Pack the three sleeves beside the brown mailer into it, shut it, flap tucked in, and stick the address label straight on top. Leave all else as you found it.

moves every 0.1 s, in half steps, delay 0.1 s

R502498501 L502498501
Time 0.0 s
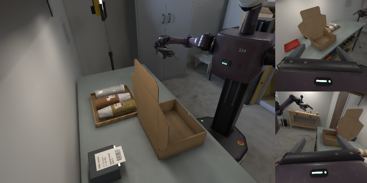C534 R552604496523507403407473476110e612610596 L630587365408529525534527590110e740613386

B504502496
B513507486
B525513473
B537518460
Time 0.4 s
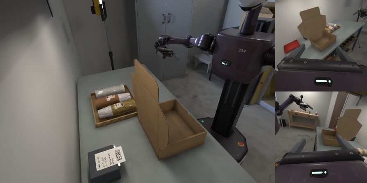C534 R551603497519507402406473480110e614610592 L623586363409529529537528589110e733613377

B546522451
B552524445
B554525443
B552524444
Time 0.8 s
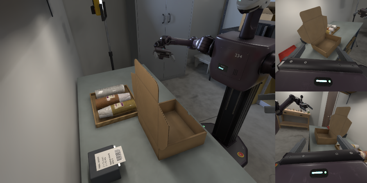C534 R541604492503507400404473495110e620610578 L590587348415529544551527582110e702613347

L503498505 B548522448
B540519456
B530515467
B518509480
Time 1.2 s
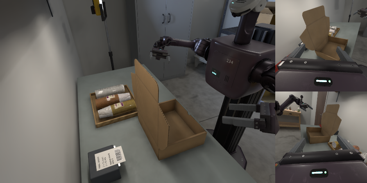C534 R533604492489507401404473508110e623610566 L562587342422529555562527574110e673613326

hold
R505500507
hold
hold
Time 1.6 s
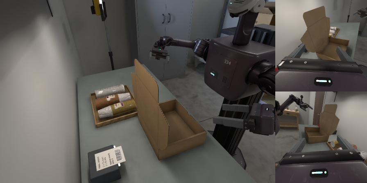C534 R534604493488507401404473510110e624610565 L561586343422529556563528573110e671614324

hold
hold
hold
hold
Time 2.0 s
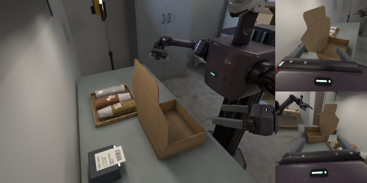C534 R533604492488507401404473510110e623610565 L560587343422529556563527573110e671613324

hold
hold
hold
R502494500 L502494500
R502484500e500486500 L502484500e500486500
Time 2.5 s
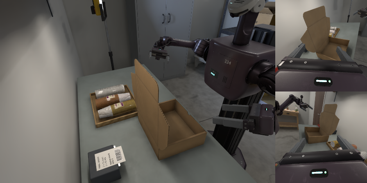C534 R533603492488507401404473510110e623610565 L560586343422529556563527573110e671613324

R502476500e500474500 L502476500e500474500
R502470500e500466500 L502470502e502468500
R502464502e498466500 L502464502e500464500
R502456502e498462500 L502456500e498458498
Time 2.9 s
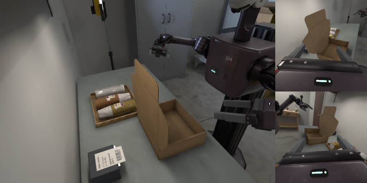C534 R533597492488507401404473510110e623603565 L560580343422529556563527573110e671606324

R502448500e498460500 L502448500e497454495
R502454500e498462500 L504454501e498458498
R502462500e500460500 L504460501e500462500
R502462500e500462500 L502462500e500462500
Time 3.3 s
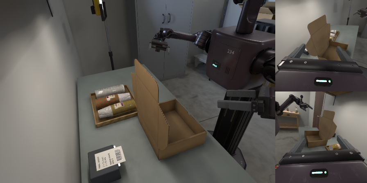C534 R533587492488507401404473510110e623595565 L560570343422529556563527573110e670597324

R504460501e498464500 L502460502e498460500
R502458500e500460500 L502458502e500458500
R502460500e500458500 L502460500e500460500
R502460500e500458500 L502460500e500460500
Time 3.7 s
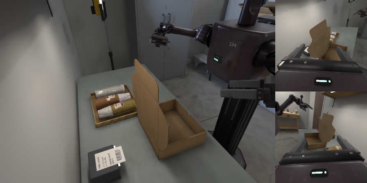C534 R533578492488507401404473510110e623586565 L560561343422529556563527573110e670588323

R502460502e500460500 L502460500e500460500
R502458502e498462500 L504458503e500460500
R502460500e498460500 L504458503e500460500
R502458500e500458500 L502458500e500458500
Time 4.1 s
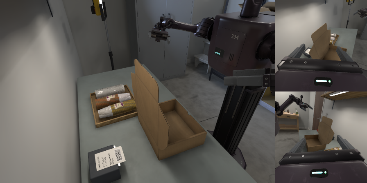C534 R533569492488507401404473510110e623577565 L560552343422529556563527573110e670579324

R504458501e500458500 L502460500e500458500
R504456501e500458500 L502458500e500458500
R502458500e500458500 L502458500e500458500
R502458500e498458500 L502456500e500458500
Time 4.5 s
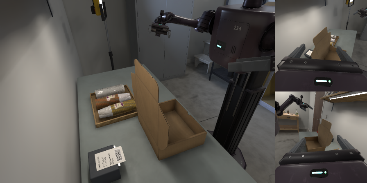C534 R533560492488507401404473510110e623568565 L560543343422529556563527573110e670570324

R502458502e498456500 L502456502e500456500
R502454502e498456500 L504454503e500454500
R502454500e500454500 L504454501e500456500
R502454500e500456500 L502454500e500456500
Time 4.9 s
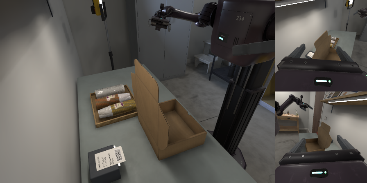C534 R533550492488507401404473510110e623558565 L560533343422529556563527573110e670560324

R502458500e500458500 L502458500e500458500
R502460500e500458500 L502460500e500458500
R502458500e500458500 L502458500e500458500
R504458503e500460500 L504458501e500458500
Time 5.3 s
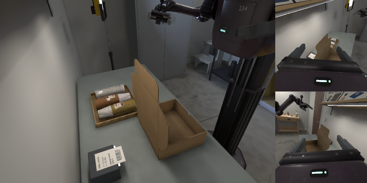C534 R533541492488507401404473510110e623549565 L560524343422529556563527573110e670551324

R504460503e500460500 L504458503e500460500
R502460500e500460500 L504460503e500460500
R502464500e500460500 L502464500e500462500
R502472500e500460500 L502472500e502466502
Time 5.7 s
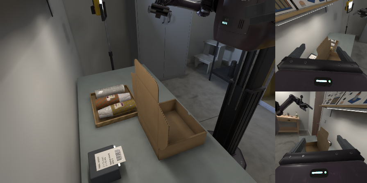C534 R533532492488507401404473510110e623540565 L560515343422529556563527573110e670542324

R502482502e500472500 L502482500e502476502
R504490503e500488500 L502490500
hold
R502496500
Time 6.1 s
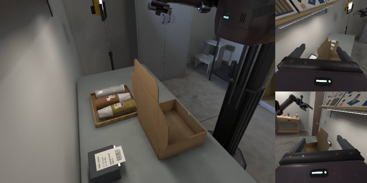C534 R533530492488507401404473510110e623536565 L560513343422529556563527573110e671539324

hold
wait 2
R484516496503504496500 L502520502502496502500
R463536491503508492500 L500546500501494504500
R443554486506514487500 L498570498503490507500
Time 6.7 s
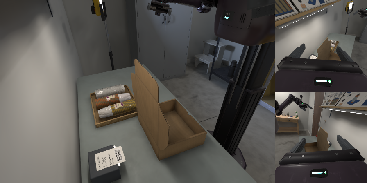C534 R530533492486508401404475511110e621535566 L560517343421528555561527574110e672544327

R428568481508518485500 L496588497503488507500
R422574481509518483500e442492510 L496596497503486508500
R420576482509518483500e436494507 L498600498503486508500
R420576482511520483500 L498600498505486507500
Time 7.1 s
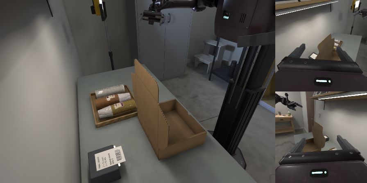C534 R514548487476516404403485522110e608533568 L558536342415522547552529580110e680557340

R422576483511520483500 L497600495503486507500
R422576483511520483500e419458502 L497600492502488502500
R420576480511520483500e408442497 L495602489500490498460
R420576478509520481500e399444485 L492604485499492492460
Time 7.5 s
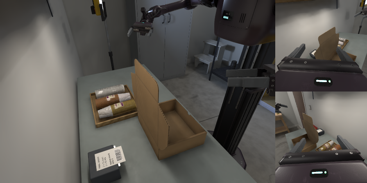C534 R496565484466527410406496534110e590524569 L557559341410518539543529585110e685563350

R420576480509520483500e395454473 L491604480498496486460
R420576480511520483500e399468461 L489600476495500477500
R422576479511520483500e405492456 L490592472494504471460e488492472
R427578473509522483500e414512451 L492576475493508467460e463460432
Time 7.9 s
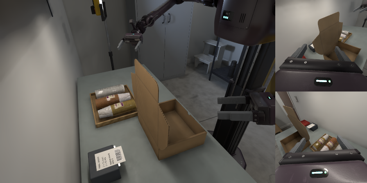C534 R478582479458539418412505547110e569517561 L554582336413531537545525586084e681562345

R430586466509524479470e414520441 L491558477491512464468
R438582455511524479500 L492550475491512464500
R447580448511524479500 L492548475493510467500
R460580440511526477500 L494546475493510467500
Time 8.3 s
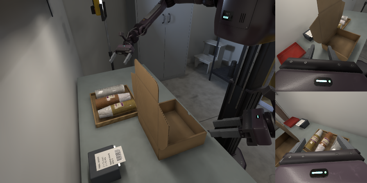C534 R463601471452551428422514561110e551522548 L551595331427554541558517580045e671549329

R471576433513526478500 L496544475493510467500
R484568431513524478500 L498540473492510471500
R492562430511524479500 L499536476492508473500e428502481
R499560425511524479500 L501530482493506477500e434520493
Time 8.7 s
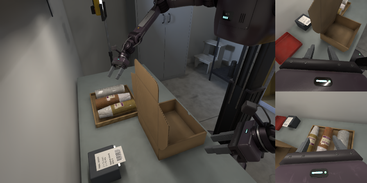C534 R457617456451565442438520576080e540528532 L550605324445572543566506575045e656542320

R506562420511524477500 L501522492494506483500
R506560418511524477500 L500510498497504490500
R508560420513522480500
R508548434511518483500 L504498503
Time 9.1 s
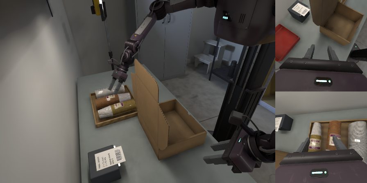C534 R457631438454578457456522587080e533535510 L549609322455579543569500572045e649544320

R505534452508514487500
R503520476505508493500
R503504494500504498500
hold
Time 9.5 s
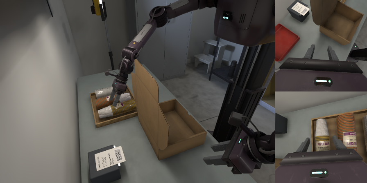C534 R457638429457583465466520592080e533539498 L549610322455579543569500572045e649544320

R501498504
L501498504
hold
hold
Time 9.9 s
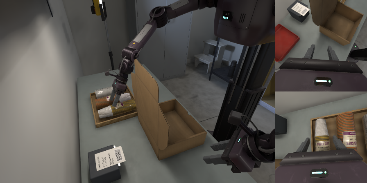C534 R457638429457583465466521592080e533539498 L549610322455579543569500572045e649544320

R504496503
R505496505 L505496507
hold
hold
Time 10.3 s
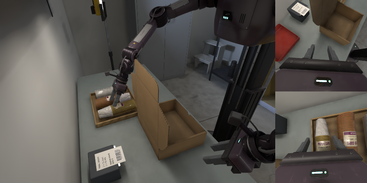C534 R458638429457583465466521592080e533539499 L550610322455579543569500572045e650544320

hold
R504514503
R506530501500502500500
R507544497
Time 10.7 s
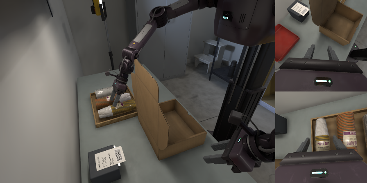C534 R458641429457583465466521592080e534541497 L550609322455579543569500572045e650544320

R505548495
R507538495
R506522499
R504512501
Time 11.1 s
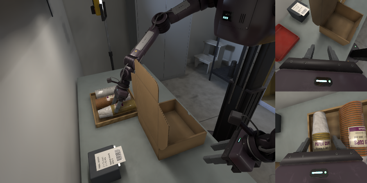C534 R458650427456583466467521592080e537547491 L549610322455579543569500572045e650544320

R502508502
R502502502
R504500503
hold
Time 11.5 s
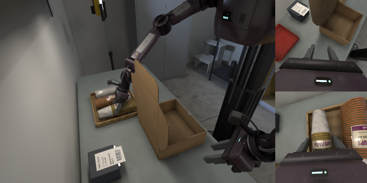C534 R459652427456583466467521592080e537548489 L550609322455579543569500572045e650544320

R504498503500500500482
hold
hold
hold
hold
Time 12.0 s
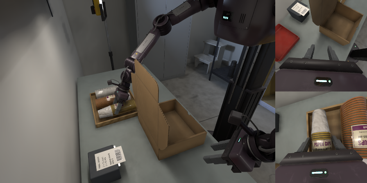C534 R459652427456583466467521592067e537548489 L550609322455579543569500572045e650544320

R504498503
hold
R504498503500500500495
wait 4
R503498505
hold
hold
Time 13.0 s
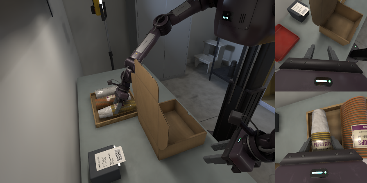C534 R459652427456583466467521592067e537548490 L550609322455579543569500572045e650544320

R498478516
R494454529
R488428543e478446553
R491416551
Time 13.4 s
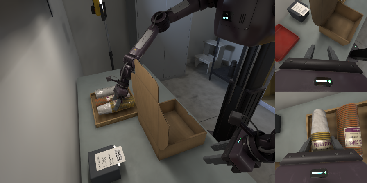C534 R457643432456583466467520592067e534541498 L549610322455579543569500572045e650544320

R508420554502500500500
R533436549504500501500
R564460544506500503500
R588480537508500503500
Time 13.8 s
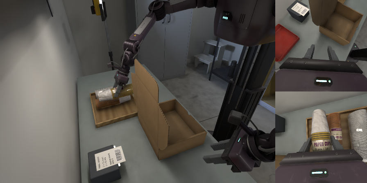C534 R464630443455584468467517593067e534530516 L550609322455579543569500572045e650544320

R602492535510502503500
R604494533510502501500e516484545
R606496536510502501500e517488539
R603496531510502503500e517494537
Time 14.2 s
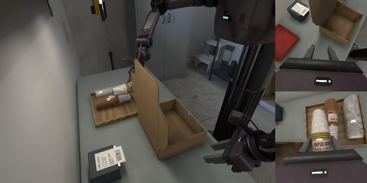C534 R486628450453585475468510594067e538526529 L550609322455579543569500572045e650544320

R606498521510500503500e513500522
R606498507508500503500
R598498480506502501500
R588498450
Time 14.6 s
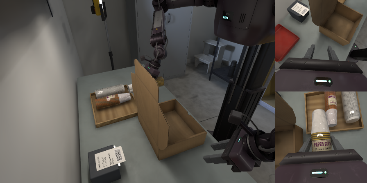C534 R509628451451585481468503595067e540528531 L550609323455579543569500572045e649544320

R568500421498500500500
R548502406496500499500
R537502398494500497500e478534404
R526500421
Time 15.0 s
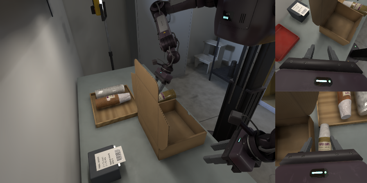C534 R521628431452585479469506595062e535535514 L549610322455579543569500572045e649544320

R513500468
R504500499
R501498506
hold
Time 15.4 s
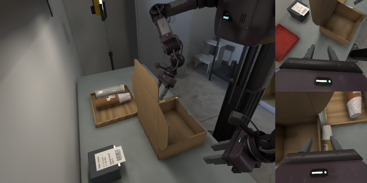C534 R522628426452585478469507595062e534537510 L550609323455579543569500572045e650544320

hold
hold
R503510521500500498522
R504524545
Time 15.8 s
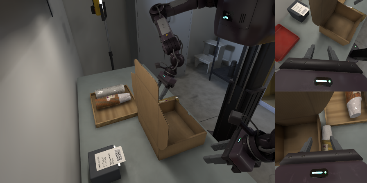C534 R522629428453585478469506595062e534536511 L550610322455579543569500572045e649544320

R504538567499500496500
R505544578499500496500
R505542565499500496500
R504536543
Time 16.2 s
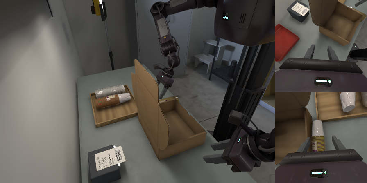C534 R523638442455587478469508595084e537535522 L550609323455579542569500572045e650544320

R501532522
R500530512
R498518516
R494504527
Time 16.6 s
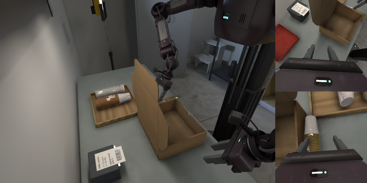C534 R523644445455587478469508595084e538536524 L550610322455579543569500572045e649544320

R493502535
R493502533
R491500531e514500528
R491500531e516502529
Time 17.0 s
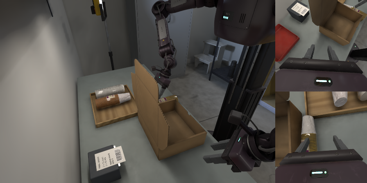C534 R520644452456587478469508595084e541535530 L550609323455579543569500572045e649544320

R491500531
R492496529
R495488523
R500480514
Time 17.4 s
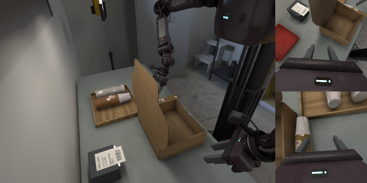C534 R519643458455587478469508595084e543533535 L550609322455579543569500572045e649544320

R513478496
R526482477
R545490458
R556498448
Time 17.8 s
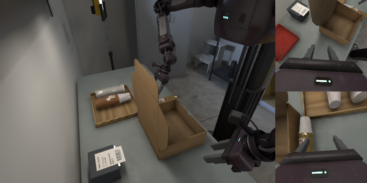C534 R524640453456587478469508595084e542534533 L550609323455579543569500572045e649544320

R552500451
R537500465
R520498485
hold
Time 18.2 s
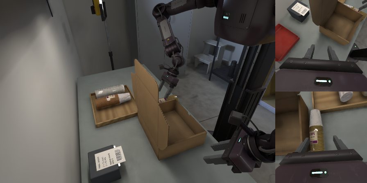C534 R532640445455587478469508595084e540539527 L550610322455579543569500572045e649544320

hold
hold
hold
hold
R500500500
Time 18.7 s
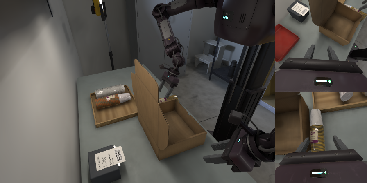C534 R532640445455587478469508595084e540539527 L550609322455579543569500572045e649544320

R500502502
hold
hold
R500498502
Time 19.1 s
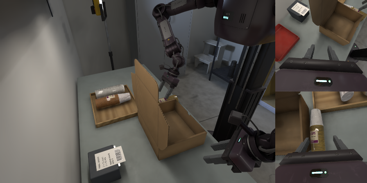C534 R532640445456587478469508595084e540539526 L550609322455579543569500572045e649544320

hold
R496506497496500497500
R487518490488500496500e496496497
R480526487482500495500e497498493
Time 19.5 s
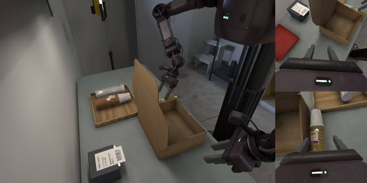C534 R530642444457587475469512594084e540538526 L550609322455579543569500572045e649544320

R478532487484498496500
R483530489488498498500
R493522495494500499500
R497514504
